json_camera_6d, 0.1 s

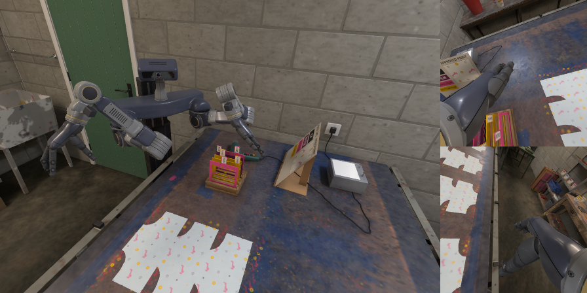R -474 58 699, 8 89 44, -75 35 -57, 96, tips 15 -12 123, 21 106 124, 4 106 125, -13 107 122, -28 104 102. L 71 23 873, -28 92 26, -95 -30 2, 30, tips 55 -104 74, 27 -143 97, 5 -154 102, -18 -143 100, -39 -120 89. Base. Camera 790, 5 -86 -51
{"right": {"position": [-0.474, 0.058, 0.699], "rotation": [0.661, 0.284, -0.695, -0.746, 0.351, -0.566], "gripper": 0.096, "thumb": [0.015, -0.012, 0.123], "index": [0.021, 0.106, 0.124], "middle": [0.004, 0.106, 0.125], "ring": [-0.013, 0.107, 0.122], "little": [-0.028, 0.104, 0.102]}, "left": {"position": [0.071, 0.023, 0.873], "rotation": [-0.099, 0.236, -0.967, -0.954, -0.299, 0.025], "gripper": 0.030, "thumb": [0.055, -0.104, 0.074], "index": [0.027, -0.143, 0.097], "middle": [0.005, -0.154, 0.102], "ring": [-0.018, -0.143, 0.100], "little": [-0.039, -0.120, 0.089]}, "base": [0.000, 0.000, 0.000]}

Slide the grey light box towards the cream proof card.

{"right": {"position": [-0.474, 0.057, 0.699], "rotation": [0.661, 0.284, -0.695, -0.746, 0.350, -0.566], "gripper": 0.096, "thumb": [0.015, -0.012, 0.123], "index": [0.021, 0.106, 0.124], "middle": [0.004, 0.106, 0.125], "ring": [-0.013, 0.107, 0.122], "little": [-0.028, 0.104, 0.102]}, "left": {"position": [0.099, -0.002, 0.910], "rotation": [-0.043, 0.157, -0.987, -0.944, -0.329, -0.011], "gripper": 0.030, "thumb": [0.056, -0.103, 0.075], "index": [0.027, -0.143, 0.097], "middle": [0.005, -0.154, 0.102], "ring": [-0.018, -0.145, 0.097], "little": [-0.040, -0.122, 0.085]}, "base": [0.000, 0.000, 0.000]}
